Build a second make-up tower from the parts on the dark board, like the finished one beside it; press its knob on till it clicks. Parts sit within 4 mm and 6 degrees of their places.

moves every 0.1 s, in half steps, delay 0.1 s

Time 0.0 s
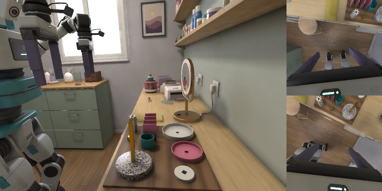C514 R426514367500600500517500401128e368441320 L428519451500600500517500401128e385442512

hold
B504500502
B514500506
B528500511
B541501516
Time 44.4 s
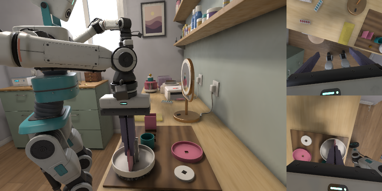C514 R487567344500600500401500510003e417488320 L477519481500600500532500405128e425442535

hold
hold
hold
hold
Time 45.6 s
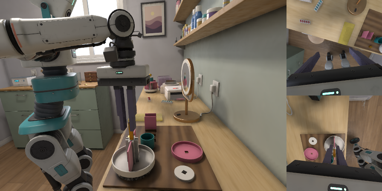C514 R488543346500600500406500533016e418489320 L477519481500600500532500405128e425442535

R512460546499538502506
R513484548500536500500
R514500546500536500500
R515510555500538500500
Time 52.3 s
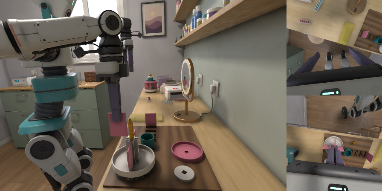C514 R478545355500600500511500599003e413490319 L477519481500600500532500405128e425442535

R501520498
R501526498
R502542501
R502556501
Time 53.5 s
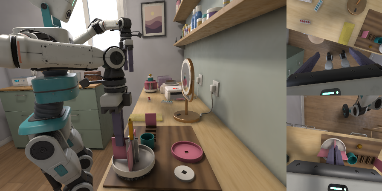C514 R478567355500600500511500599003e413490319 L477519481500600500532500405128e425443535

R500500500
hold
R500500500500500500513
hold
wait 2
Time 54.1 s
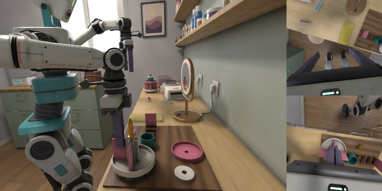C514 R478567355500600500511500599003e413490319 L477519481500600500532500405128e425443535

hold
hold
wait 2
R500484500
R500464500
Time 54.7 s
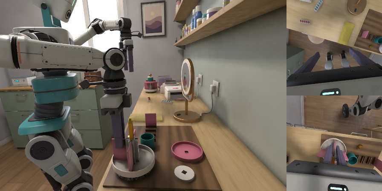C514 R478566355500600500511500599016e413490319 L477519481500600500532500405128e425443535

R501438503
R505418509
R514416531
R523428556500500500506
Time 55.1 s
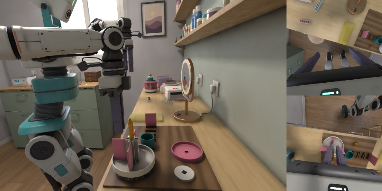C514 R479552357500600500511500599016e413489319 L477519481500600500532500405128e425443535

R532458577
R538488588
R541506593
R540514595e589468541
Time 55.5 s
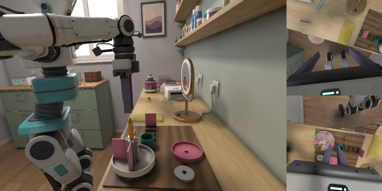C514 R488544377500600500511500599022e434484325 L477519481500600500532500405128e425443535

R540514595e586466549
R540514595e582468554
R541514593e579478561
R540514595
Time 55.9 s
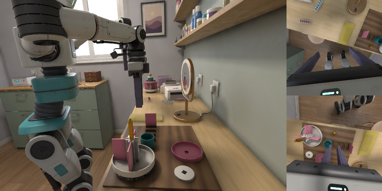C514 R497548398500600499511501599022e453477337 L477519481500600500532500405128e425442535

R540516595
R538518590
R531534574
R524550554501498498500
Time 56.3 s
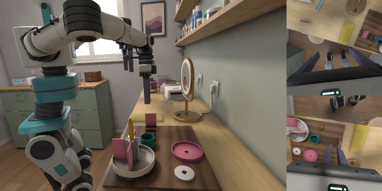C514 R504553417500600499511501599022e467476353 L477519481500600500532500405128e425442535

R514550529
R506538511
R499520502
hold
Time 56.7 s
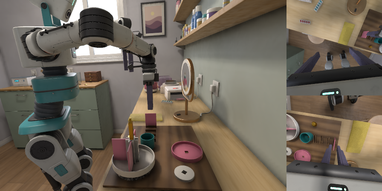C514 R506561422500600500510500599022e470479357 L477519481500600500532500405128e425442535

R501500498
hold
R500502500
R500512500501500503500
R498526499
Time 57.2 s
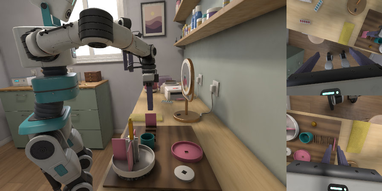C514 R506562421500600500510500599022e470480357 L477519481500600500532500405128e425442535

R500540500
R500548500e505512509
R500540500
R501526498
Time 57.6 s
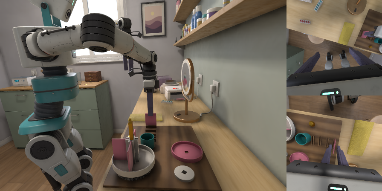C514 R506570421499600500510500599022e471482358 L477519481500600500532500405128e425442535

R501512498
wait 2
R499500502500500500478
hold
R500500500
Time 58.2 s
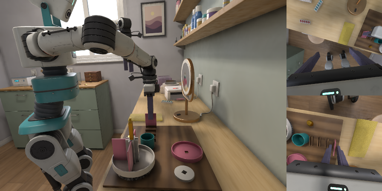C514 R506573421499600500510500599022e471483359 L477519481500600500532500405128e425442535

hold
hold
hold
hold
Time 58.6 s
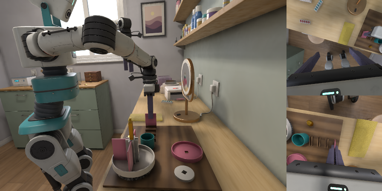C514 R506573421499600500510500599003e471483359 L477519481500600500532500405128e425442535

hold
R500484500500500500504
R499466497
R500444485
R499432465
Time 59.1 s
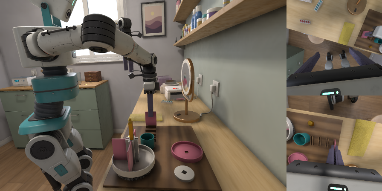C514 R506568421499600500510500599003e470480357 L477519481500600500532500405128e425442535

R495442436
R493462414
R495472403
R494474401
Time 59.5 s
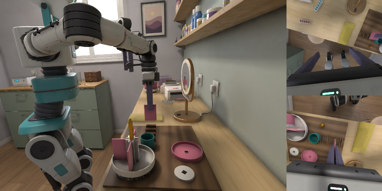C514 R506557408500600501510499599003e463478347 L477519481500600500532500405128e425442535

R493474403
R493474403
R496474402
R496474402
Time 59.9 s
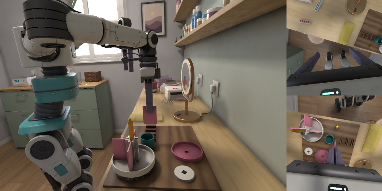C514 R504551386499600501510499600003e450480334 L477519481500600500532500405128e425442535

R494474401
R493474403498502499500
R492476406
R490482417
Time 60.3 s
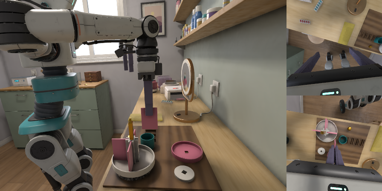C514 R503545362500600501511499599003e436483325 L477519481500600500532500405128e425442535

R482496452
R475510486
R483510500
hold
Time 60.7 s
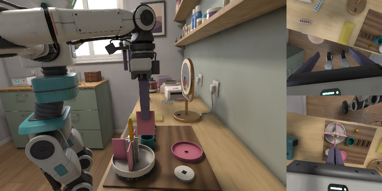C514 R499545353500600500511500599003e430484323 L477519481500600500532500405128e425442535

hold
R499508502501500503500
R497518501
R498522499
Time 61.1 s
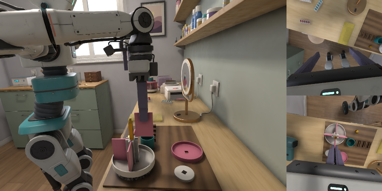C514 R498546353499600500511500599003e430484323 L477519481500600500532500405128e425442535

R498526499
R500540500
R498554499
R497556501
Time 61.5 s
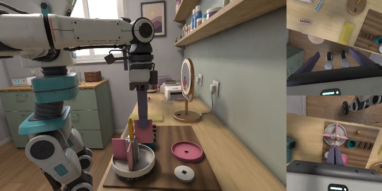C514 R498552353499600500511500599003e430485323 L477519481500600500532500405128e425442535

R499548502
R500536500
R500526500
R500522500
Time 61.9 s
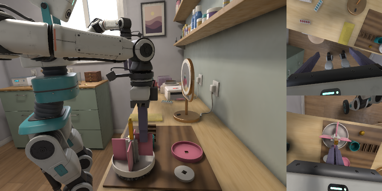C514 R498563353499600500511500599003e430485323 L477519481500600500532500405128e425442535

R500522500
R500514500
hold
hold
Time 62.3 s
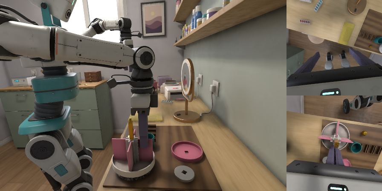C514 R498567353499600500511500599003e431485323 L477519481500600500532500405128e425442535

R500500500500500500513
hold
hold
hold
hold
